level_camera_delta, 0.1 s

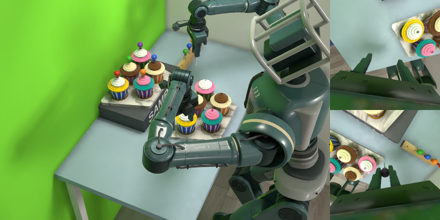R 109 1185 1486, 0 100 1, -29 -1 96, 21. L 39 1194 1098, 0 100 0, 82 0 57, 71. Base. Camera 1381, -1 72 70, 100 2 0

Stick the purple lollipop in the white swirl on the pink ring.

R519489460500513499498 L464501462500500500500 B500500500
